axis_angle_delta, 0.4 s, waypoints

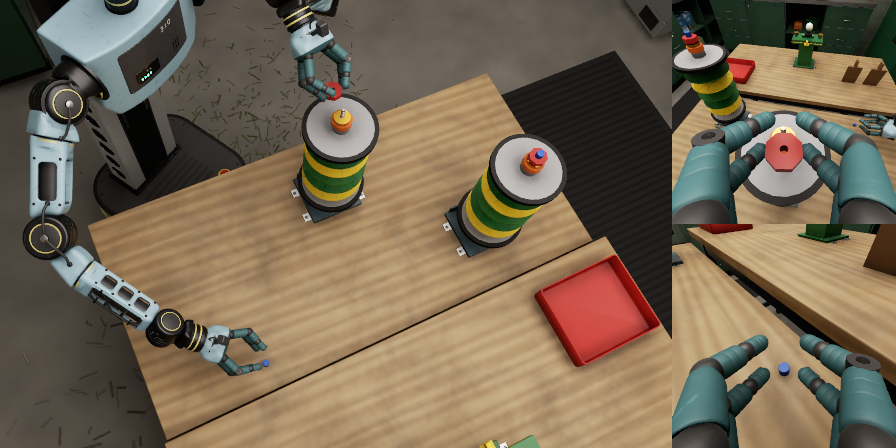R 669 -380 67, 83 34 -44, 38 -93 0, 29, tips 19 -22 131, 19 23 131, -19 22 131, -19 -23 131. L 528 92 472, 82 -28 -51, -32 -95 0, 18, tips 19 18 129, 19 -16 129, -19 -24 131, -19 24 131. Base. Camera 868 -558 1589, -14 34 -93, 82 57 8

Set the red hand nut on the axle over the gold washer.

right position: 0.0 0.0 0.0; gripper: 2.9; thumb: 0.0 0.0 0.0; index: 0.0 0.0 0.0; middle: 0.0 0.1 0.0; ring: 0.0 0.0 0.0
left position: 2.3 -0.7 -0.2; gripper: 1.7; thumb: 0.0 0.0 0.0; index: 0.0 0.0 0.0; middle: 0.0 0.9 -0.2; ring: 0.0 -0.9 -0.2
base: 0.0 0.0 0.0
